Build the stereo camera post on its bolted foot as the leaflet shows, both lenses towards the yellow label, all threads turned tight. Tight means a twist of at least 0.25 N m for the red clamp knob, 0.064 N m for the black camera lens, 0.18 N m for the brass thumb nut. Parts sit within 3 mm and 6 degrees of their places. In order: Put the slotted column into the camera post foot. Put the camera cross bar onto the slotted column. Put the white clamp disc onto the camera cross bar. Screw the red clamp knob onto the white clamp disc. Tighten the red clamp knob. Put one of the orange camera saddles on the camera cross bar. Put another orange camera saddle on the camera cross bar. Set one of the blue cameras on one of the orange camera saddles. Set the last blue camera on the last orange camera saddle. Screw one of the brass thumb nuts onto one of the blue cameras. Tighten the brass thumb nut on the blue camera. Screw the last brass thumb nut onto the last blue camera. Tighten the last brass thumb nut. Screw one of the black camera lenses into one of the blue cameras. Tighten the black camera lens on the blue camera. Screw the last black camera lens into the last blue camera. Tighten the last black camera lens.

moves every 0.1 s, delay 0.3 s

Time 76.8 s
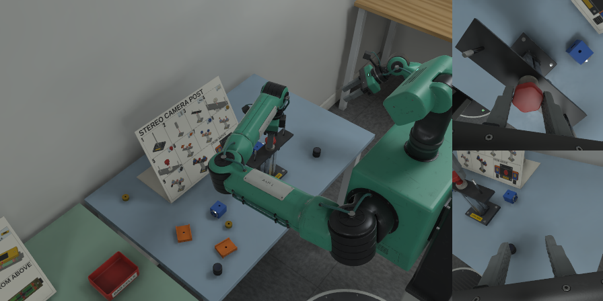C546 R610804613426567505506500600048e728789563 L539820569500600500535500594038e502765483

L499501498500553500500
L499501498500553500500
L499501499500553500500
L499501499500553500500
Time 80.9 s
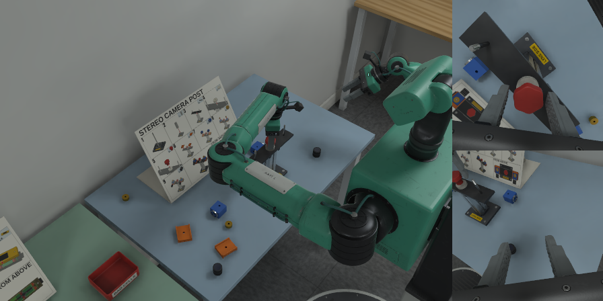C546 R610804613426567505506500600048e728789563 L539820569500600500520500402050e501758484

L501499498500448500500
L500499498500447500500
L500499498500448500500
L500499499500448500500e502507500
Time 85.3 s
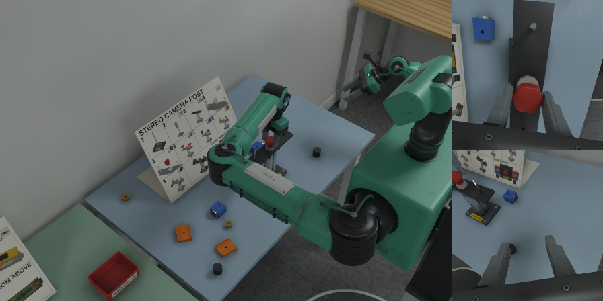C546 R610803613426567505506500600048e728789563 L539821569500600501554501416038e501758484

L500500498499553500500
L500500498499553500500
L500500498499554500500
L500500498499553500500
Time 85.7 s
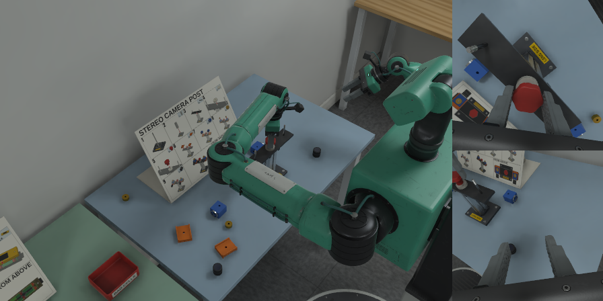C546 R610803613426567505506500600048e728789563 L539821569500600501476501403038e501757484

L500500498499552500500
L500500498500552500500
L500500498500553500500
L500500498500550500500
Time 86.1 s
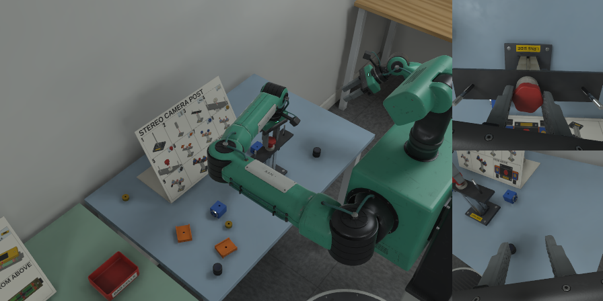C546 R610804613426567505506500600048e728789563 L539821569500600501413501451038e501755484

L500500498500530500500
hold
L500500498500502500500
hold
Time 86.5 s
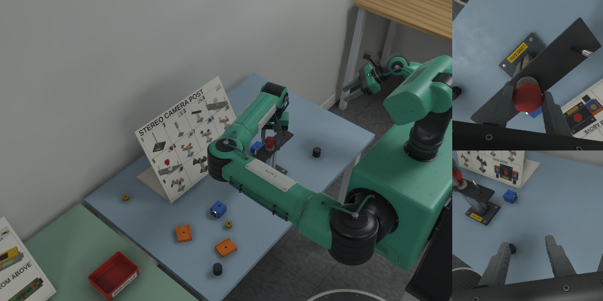C546 R610804613426567505506500600048e728789563 L539821569500600501401500514038e501755484

hold
L500500498500499500512
hold
hold
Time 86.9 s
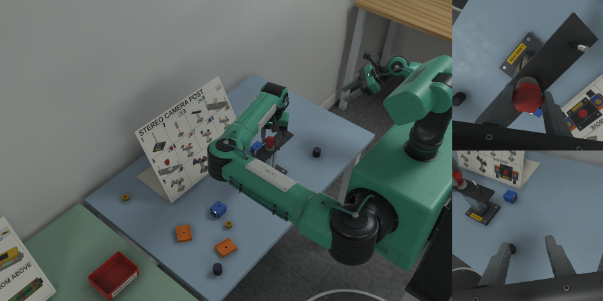C546 R610804613426567505506500600048e728789563 L539821569501600501401500517038e501755484

hold
L500498499500496500500
L500498499500478501500
L500499498500458501500
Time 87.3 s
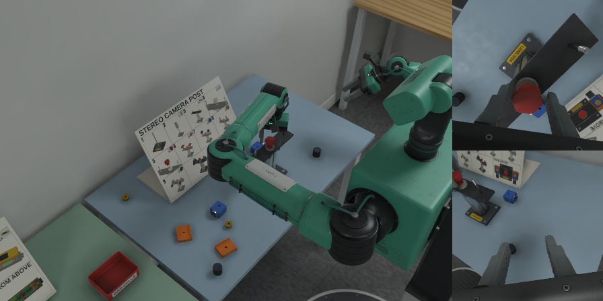C546 R609804613426567505506500600048e728789563 L539821569501600501401500516050e501755484

L501499498500450500500
L500499499500449500500
L500499499500448500500
L500499498501447500500e501506501
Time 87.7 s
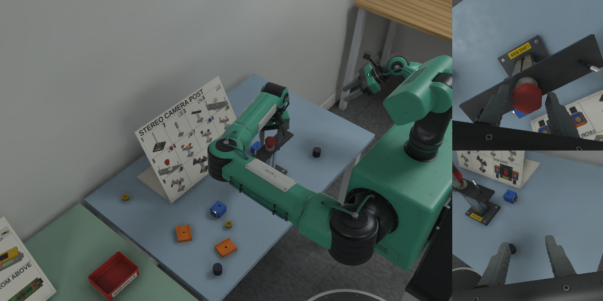C546 R610804613426567505506500600048e728789563 L539821569500600500407500464050e501755484

L500499498501447500500
L500499499500448500500
L500499499500448500500
L501499498500448500500
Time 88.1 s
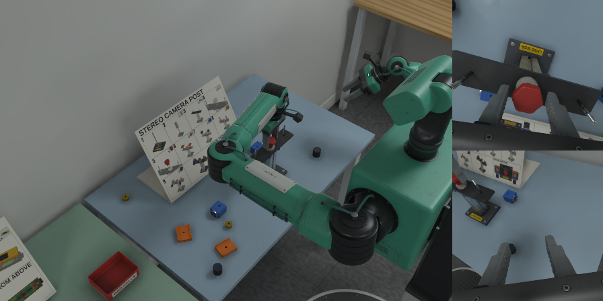C546 R610804613426567505506500600048e728789563 L539821569500600501461501408050e501757484

L501499498500448500500
L500499499500449501500
L500499499500449501500
L500499499501447500500
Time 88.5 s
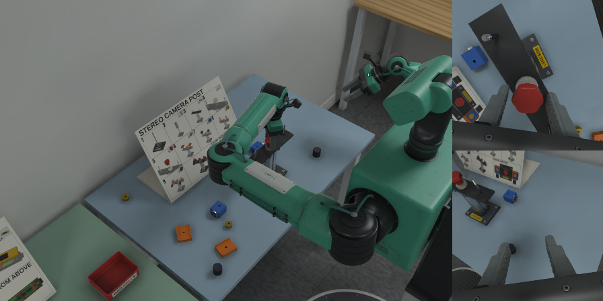C546 R610804613426567505506500600048e728789563 L539821569501600500539500408050e501758484

L500499498501448500500e501510499
L500499498500448500500
L500499498500448500500
L500499499500448501500
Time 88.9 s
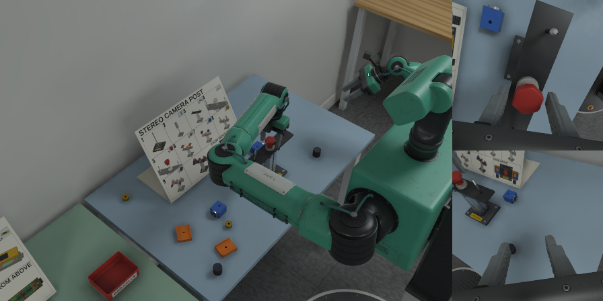C546 R610804613426567505506500600048e728789563 L539821569500600501593500463050e501760484

L500499499500448501500
L501499499500448500500
L500499498500448500500
L500499498500448500500
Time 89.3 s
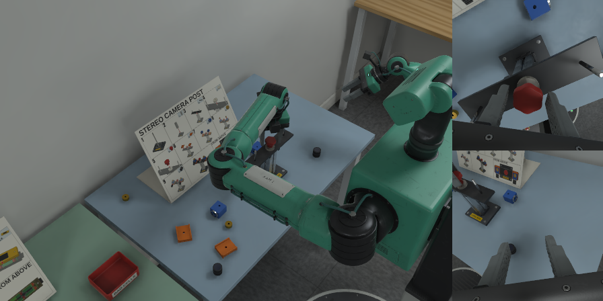C546 R610804613426567505506500600048e728789563 L539821569500600500591500540050e502763484

L500499498500448500500
L500499499500448500500
L500499499500448501500
L501499499500449501500
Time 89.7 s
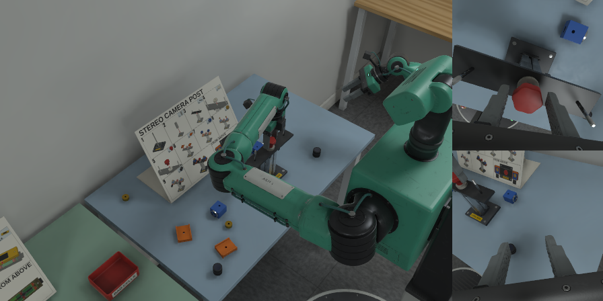C546 R610804613426567505506500600048e728789563 L539821569501600500534500594050e502765483

L501499498500448500500
L500499498500451500500
L500499498500466500500
L500499499501484500500
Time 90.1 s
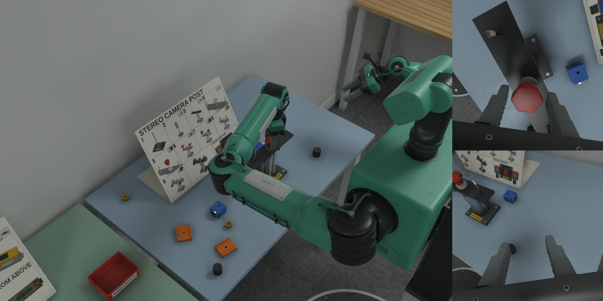C546 R610804613426567505506500600048e728789563 L539821569500600500457500590050e503768483

L500499499500494500500
hold
hold
L500499498501500500476
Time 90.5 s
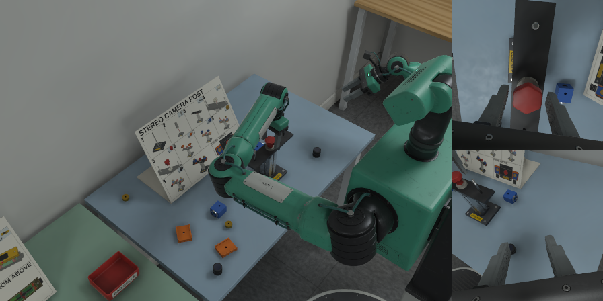C546 R610804613426567505506500600048e728789563 L539821569500600500429500571050e503770483

hold
hold
hold
L500499499500504500500
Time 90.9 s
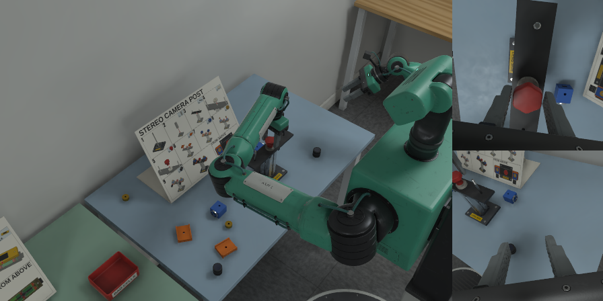C546 R610804613426567505506500600048e728789563 L539821569500600501429500571038e503770483

L500499499500523500500
L500499499500542500500
L500499499500551500500
L500499499500552500500
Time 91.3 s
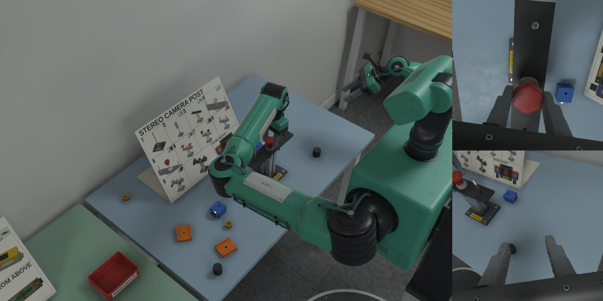C546 R610804613426567505506500600048e728789563 L539821569500600501441500581038e503769483

L500499499500553500500
L500499499500553500500
L500499499500552500500
L500499499500553500500
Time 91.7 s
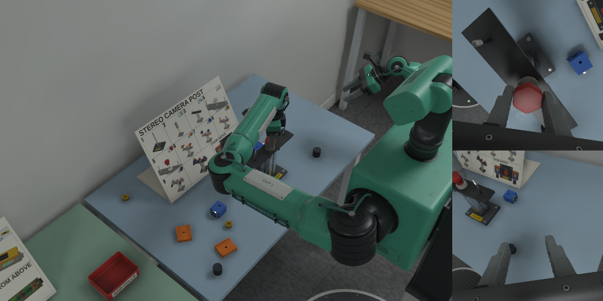C546 R610804613426567505506500600048e728789563 L539821569500600500516499599038e502766483

L500500499500553500500
L500500499500552500500
L500500499501552500500
L500500499501553500500
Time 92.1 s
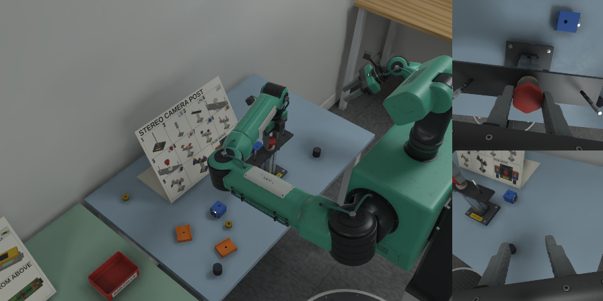C546 R610803613426567505506500600048e728789563 L539821569500600500582500557038e502763484

L500500499500553500500
L500500499500552500500
L500500499500553500500
L500500499500553499500
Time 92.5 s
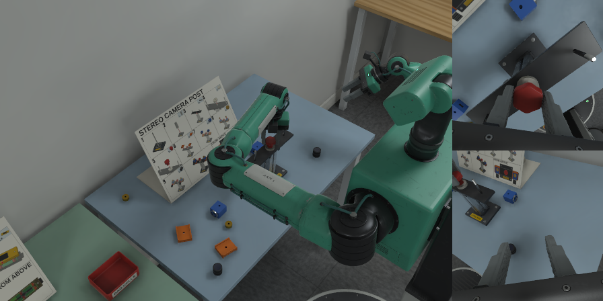C546 R610804613426567505506500600048e728789563 L539821569500600500598500480038e501760484

L500500499500552499500
L500500499500553500500
L500500499500553500500
L500500499500552500500
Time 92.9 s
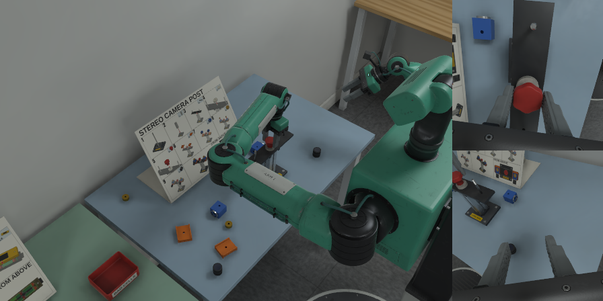C546 R610804613426567505506500600048e728789563 L539821569500600501553501415038e501758484

L500500498500552500500
L500500498499553500500
L500500498499553500500
L500500498499553500500
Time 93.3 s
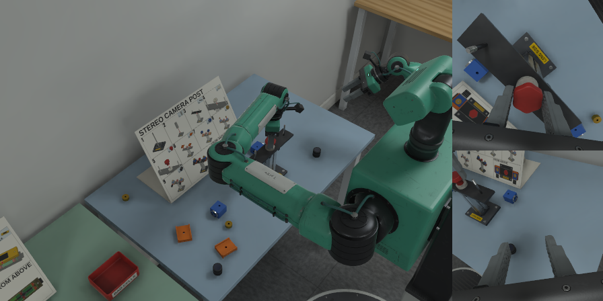C546 R610804613426567505506500600048e728789563 L539821569500600501475501403038e501757484

L500500498499553500500
L500500498500553500500
L500500498500552500500
L500500498500549500500
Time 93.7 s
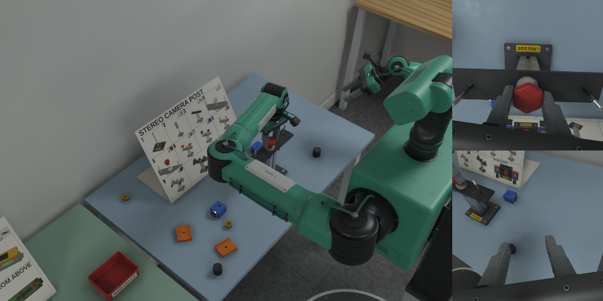C546 R610804613426567505506500600048e728789563 L539821569500600501413501451038e501755484

L500500498500531500500
hold
hold
L500500498500500500500
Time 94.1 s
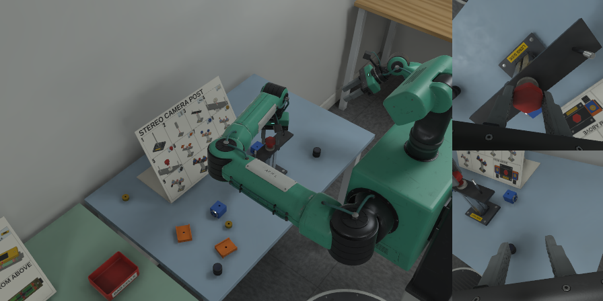C546 R610804613426567505506500600048e728789563 L539821569500600501401500515038e501755484

hold
L500500498500500500512
hold
hold
hold
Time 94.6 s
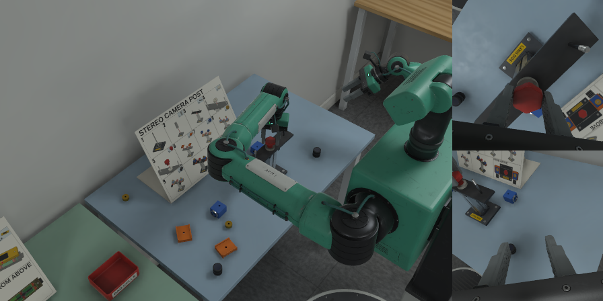C546 R610804613426567505506500600048e728789563 L539821569500600501401500516050e501755484

L500498499500496500500
L500498499500477500500
L500499498500458500500
L501499498500450500500
L500499499500448500500
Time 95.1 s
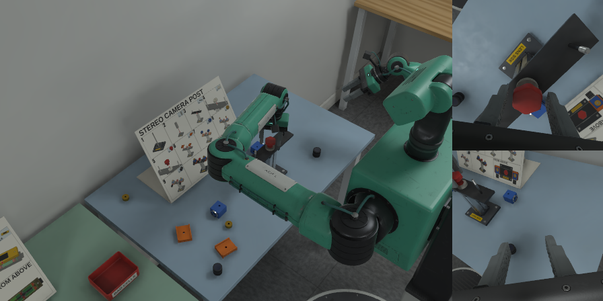C546 R610804613426567505506500600048e728789563 L539821569500600501400500509050e501755484

L500499499500448500500
L500499498500448501500e502507501
L500499498500448501500
L500499499501447500500
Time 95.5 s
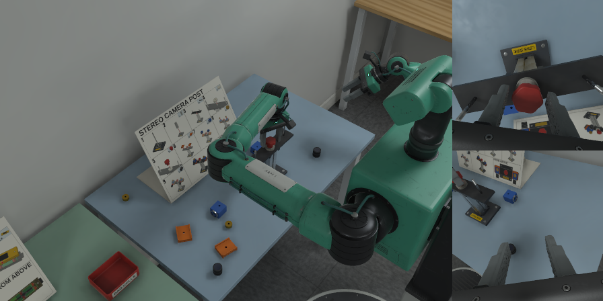C546 R610804613426567505506500600048e728789563 L539821569500600500421501438050e501756484

L500499499501448500500
L501499498500449500500
L501499498500448500500
L500499499500447500500
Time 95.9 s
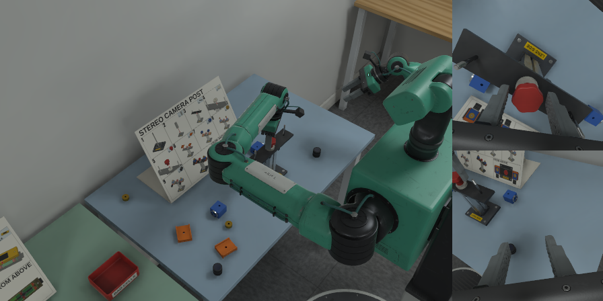C546 R610804613426567505506500600048e728789563 L539821569500600501490501401050e501758484

L500499499500448500500
L500499499500448501500
L500499498500449501500
L500499498501449500500
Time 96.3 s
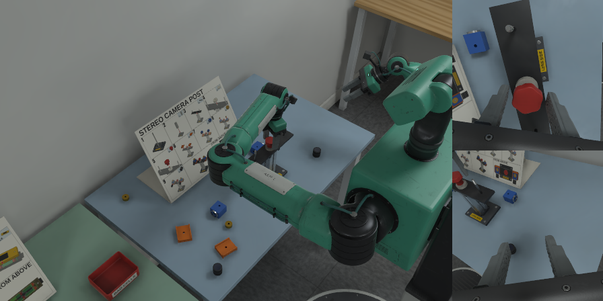C546 R610804613426567505506500600048e728789563 L539821569501600500565500424050e501759484

L500499499501448500500
L500499499500448500500
L501499498500448500500
L501499498500448500500
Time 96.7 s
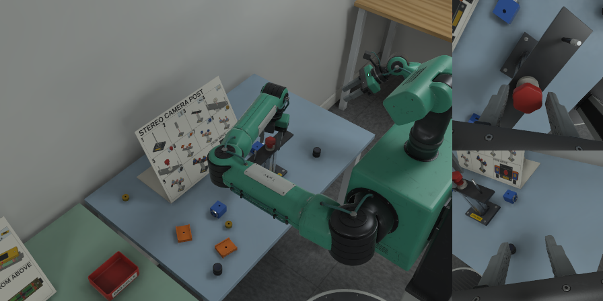C546 R610804613426567505506500600048e728789563 L539821569500600501600500492050e501761484

L500499499500447501500
L499499499500448501500
L500499498500449500500
L501499498500448500500
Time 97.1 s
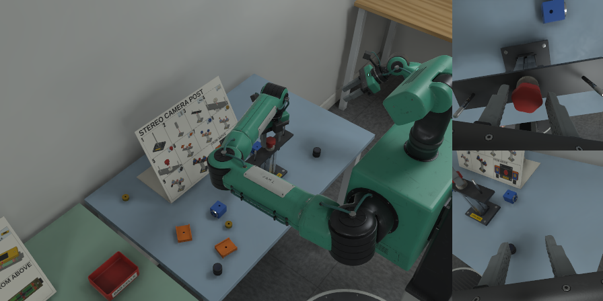C546 R610804613426567505506500600048e728789563 L539821569500600501575499566050e502763484

L500499499500448500500
L500499499500448500500e504511501
L500499498500447500500
L501499498500451500500
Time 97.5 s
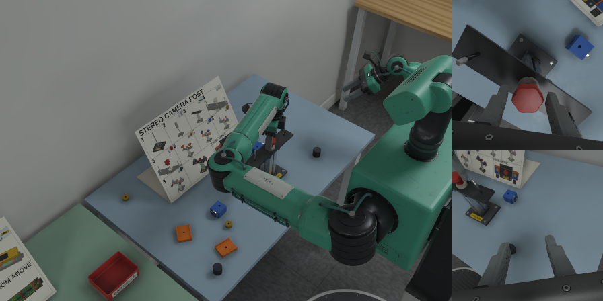C546 R610804613426567505506500600048e728789563 L539821569500600500506500600050e502766483

L500499499500467500500
L500499499500483500500
hold
hold
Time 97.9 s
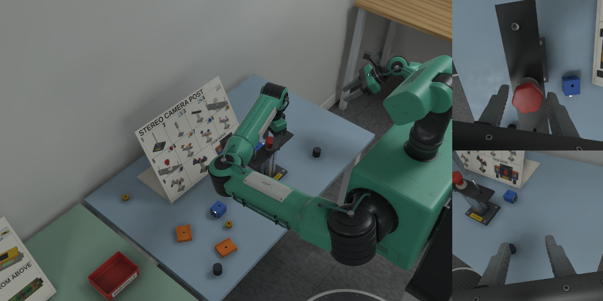C546 R610804613426567505506500600048e728789563 L539821569501600500436500577050e503769483

L501499498500500501476
hold
L500499499
hold
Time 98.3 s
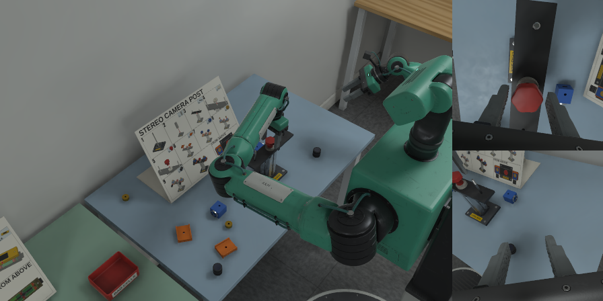C546 R610804613426567505506500600048e728789563 L539821569500600500430500571050e503770483

L500499499500504500500
L500499499500522499500
L500499499500542499500
L500499498500551500500
